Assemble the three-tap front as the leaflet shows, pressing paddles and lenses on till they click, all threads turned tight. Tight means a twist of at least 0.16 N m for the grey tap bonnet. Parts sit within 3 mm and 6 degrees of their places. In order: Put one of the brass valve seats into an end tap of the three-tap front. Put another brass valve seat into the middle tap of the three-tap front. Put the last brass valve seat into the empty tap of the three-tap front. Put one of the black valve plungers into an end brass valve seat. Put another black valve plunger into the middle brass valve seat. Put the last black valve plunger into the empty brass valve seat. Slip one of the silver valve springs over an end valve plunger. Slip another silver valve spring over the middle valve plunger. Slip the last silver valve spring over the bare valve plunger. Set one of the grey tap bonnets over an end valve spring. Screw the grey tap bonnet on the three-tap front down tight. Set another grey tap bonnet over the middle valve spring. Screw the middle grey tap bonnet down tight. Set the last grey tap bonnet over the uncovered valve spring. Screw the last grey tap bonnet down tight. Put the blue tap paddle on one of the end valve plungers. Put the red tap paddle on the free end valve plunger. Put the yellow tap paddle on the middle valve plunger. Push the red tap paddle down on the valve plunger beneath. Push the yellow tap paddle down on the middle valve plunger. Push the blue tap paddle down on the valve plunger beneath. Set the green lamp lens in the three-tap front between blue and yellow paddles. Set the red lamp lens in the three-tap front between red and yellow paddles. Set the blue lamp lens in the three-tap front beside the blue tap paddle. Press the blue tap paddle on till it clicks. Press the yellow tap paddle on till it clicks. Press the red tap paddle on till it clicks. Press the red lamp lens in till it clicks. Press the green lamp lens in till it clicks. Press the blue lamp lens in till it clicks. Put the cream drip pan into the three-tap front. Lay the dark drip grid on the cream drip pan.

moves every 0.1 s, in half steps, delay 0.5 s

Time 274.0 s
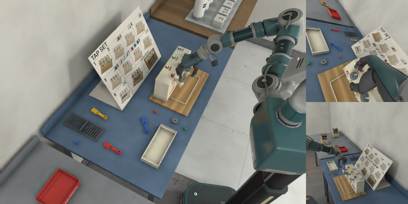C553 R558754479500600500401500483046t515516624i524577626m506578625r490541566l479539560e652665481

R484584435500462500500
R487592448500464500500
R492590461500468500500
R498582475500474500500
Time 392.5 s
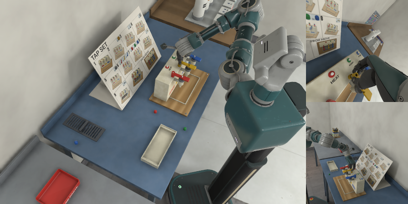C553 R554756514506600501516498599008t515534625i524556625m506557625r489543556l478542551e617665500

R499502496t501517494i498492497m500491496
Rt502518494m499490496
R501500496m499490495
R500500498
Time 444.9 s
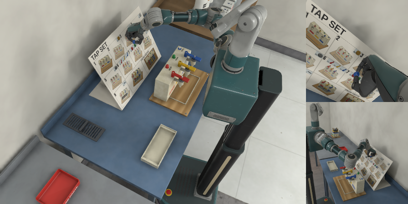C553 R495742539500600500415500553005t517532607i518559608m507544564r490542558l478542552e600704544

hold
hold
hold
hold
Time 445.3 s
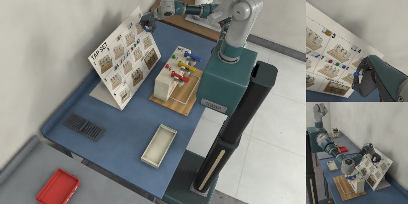C553 R509742557499600500422499563005t517532607i518559608m507544564r490542558l478542552e611704549

hold
hold
hold
hold
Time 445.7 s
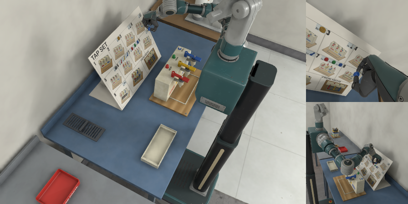C553 R511742559500600500423499564005t517532607i518559608m507544564r490542558l478542552e613705549

hold
R504500499
R510504500e516480502
R520508501500498500500e526464502
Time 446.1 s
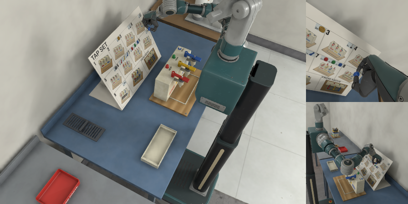C553 R511742559500600500423500564005t517532607i518559608m507544564r490542558l478542552e613705549

R531512501e539454501
R540516503e544448498
R553522502500498500500e549444493
R564526500e558440489
R575530496
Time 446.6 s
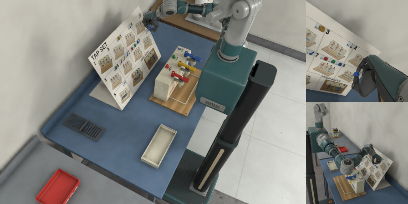C553 R512743560500600500423500564005t517532607i518559608m507544564r490542558l478542552e614703549

R584534490
R592538482500502500500e569448468
R594534476500506500500e566458464
R587530470500506502500e562466461
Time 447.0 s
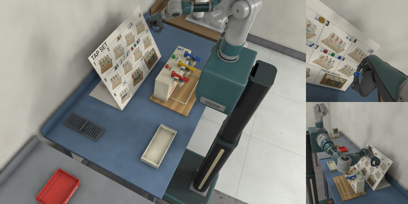C553 R520746561500600500422500563005t517532607i518559608m507544564r490542558l478542552e623692549

R577528466498506500500e551470464
R563526467498506498500e537480472
R545516471500506500500e530488476
R532510478500504500500e520492482
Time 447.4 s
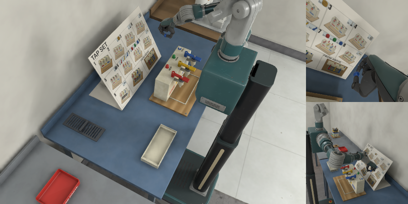C553 R538754559500600500422500563005t517532607i518559608m507544564r490542558l478542552e636680543

R518506486e510496490
hold
hold
hold
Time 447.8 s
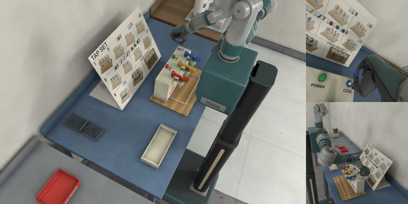C553 R554760553499600500426500567005t517532607i518559608m507544564r490542558l478542552e647674536

hold
hold
R498500498
hold
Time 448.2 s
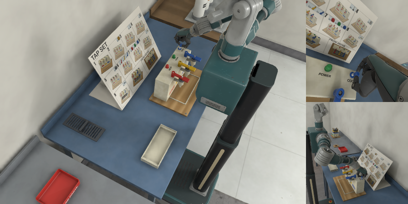C553 R558761550499600500427500568005t517532607i518559608m507544564r490542558l478542552e650674534

hold
R498500498
R497502495
R495506495
R497510495
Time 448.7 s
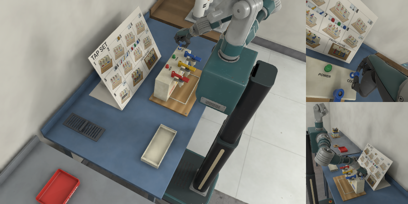C553 R558761550499600500427500568005t517532607i518559608m507544564r490542558l478542552e650674534

R498510498
R498510498
R498510498
R500510498
R500508498t500501499i501496497
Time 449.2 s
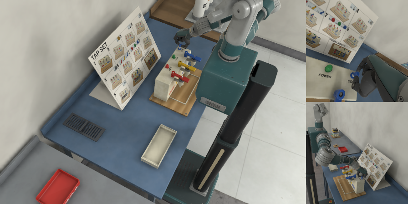C553 R558762550499600499427500568005t517532607i518559608m507544564r490542558l478542552e649674534

Ri500498499
R501502496t500499500i500501500
Rt500498500i500501500
Rt500498500i500502500
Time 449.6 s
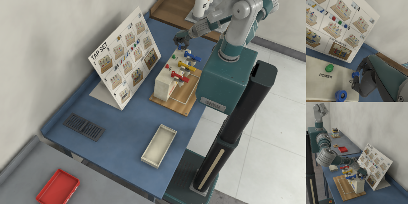C553 R557765550499600499427500568005t517532607i518559608m507544564r490542558l478542552e648675536

Rt500497500i500502500
Rt500495500i499507500m500500502r500500501l500499501
Rt500497500i499505500m500499505r500500502l501498503
R498498498t500499500m500499507r501497504l500499502
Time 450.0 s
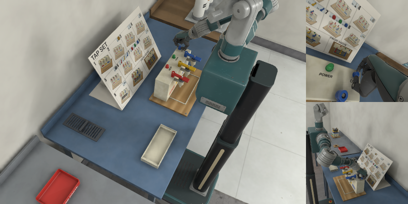C553 R558766550499600500427500568006t517532607i518561608m507544564r490542558l478542552e647675536

Rm500500506r500498504l501498503
R498496498m500500504r500498504l501498503
R500486498m500500503r500500502
R500472498r500500502l500500502
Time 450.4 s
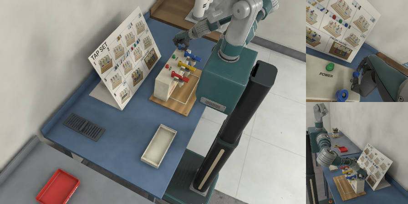C553 R558766550499600499427500568011t517528607i518564608m507544565r490542558l478541553e647675536

R500456498r500500502
R501446496r500500502
R501446496r500501501l500501501
R498456498
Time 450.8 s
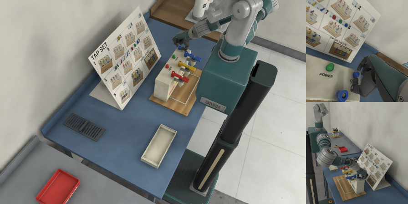C553 R557766550499600499427500568013t517527607i517567608m507544572r490540563l479539556e647675536

R498476498
R498492498
hold
hold
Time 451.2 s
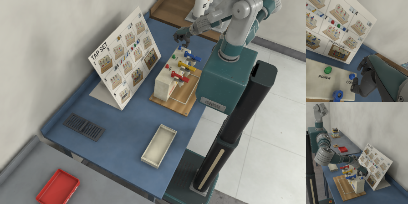C553 R558756550499600500427500568013t517527607i517567608m507543574r490540566l479539558e651672532

hold
Rt513507502i500508503m499500506r500500501
Rt535524500i500534509m498510531r500498515l501499506
Rt546542489i502556502m497553550r496523547l496508531
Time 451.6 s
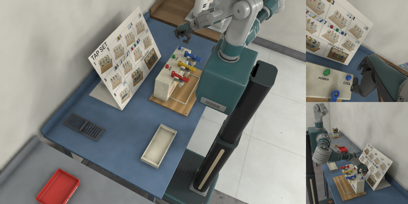C553 R557752550499600500427500568013t517527607i517567608m507543574r490540566l478539559e652671531

Rt534554475i506563484m498597528r493574548l487542544
Rt507554467i508537484m500596493r493604511l478575523
Rt490538475i507515490m501557476r496579484l484569497
Rt492517487i504505495m501512491r500526487l494533489
Rt496501501i499493507m500493506r500502499l499510493
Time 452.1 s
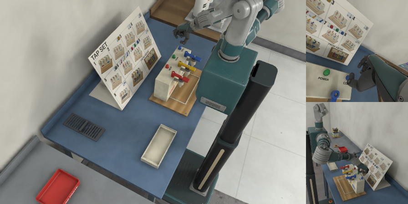C553 R557752550499600500427500568013t542540610i516589617m505547596r490538576l479538564e652671531

Rt498485510i492464524m499452521r501474515l501495504
Rt489471514i491430527m500411500r504432511l507465512
Rt477460508i495424515m502412466r507409476l516431494
Rt467457495i500446501m503447453r506433450l517435465
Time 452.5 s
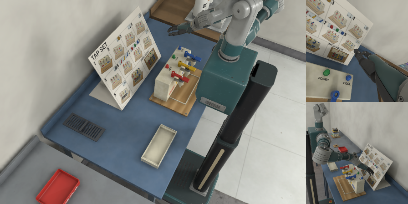C553 R557752550499600500427500568029t561601575i525639601m504650605r482640602l459612594e652671531

Rt475470493i501473496r504472456l505463460
Rr501496482l504491475
Rt495496498i500497499m500499494r500499493l503500493
R500498498500498500500t498498499i500497499r500500496l501500495
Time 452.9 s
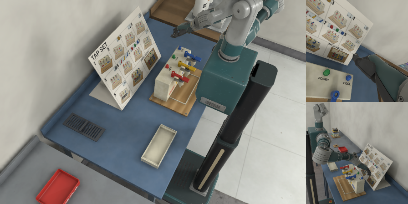C553 R557752550499600500427500568000t552582587i516589628m503575620r485588620l465591604e652671531

R498496498500482500500t498499499m500500497
R498492498500466500500l501501498
R499492494500454500500e505476489
R503496486500448500500e502470490
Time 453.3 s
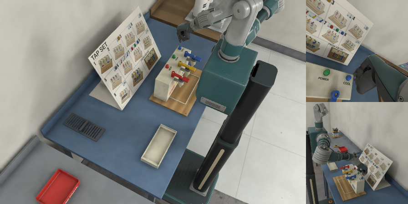C553 R557752550499600500427500568000t523546581i517550625m506543578r490540570l476538564e652671531

R505498485500448500500e493466494
R505498487500452500500e490468498
R503500488502454500500e491482502
R503500488502454500500e497504503
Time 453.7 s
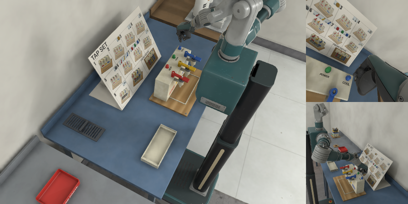C553 R557751550500600499417500555000t521545580i517548624m506543575r490540567l478539560e653669530

R503500486500450500500
R503500486498448500500
R504500484500444502500
R504500484500438502500
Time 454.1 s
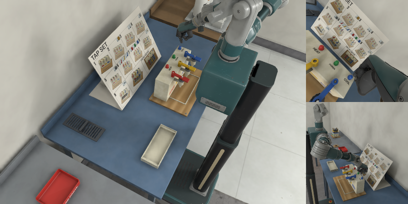C553 R558750547500600500402500518000t521545580i517548624m506543575r490540567l478539560e652662529

R504500482500434500500
R504500482500430500500
R506500483500428500500
R507500485500428500500
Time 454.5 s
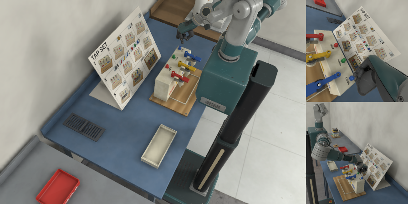C553 R559750546500600500401500486000t521545580i517548624m506543575r490540567l478539560e652665530

R506500483500428500500
R506500483500426500500
R508502481500426498500
R508502481500428498500
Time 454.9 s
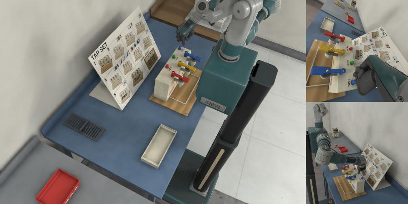C553 R560751542500600500419500441000t521545580i517548624m506543575r490540567l478539560e650672533

R509502479500436500500
R508502481500450500500
R508506481500472498500
R508510483500490498500
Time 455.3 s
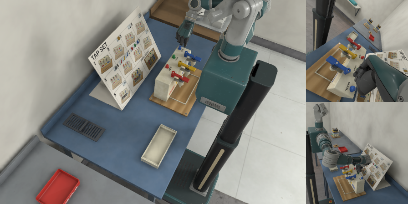C553 R562751539500600500467500406000t521545580i517548624m506543575r490540567l478539560e640679541

R505508487
hold
hold
hold
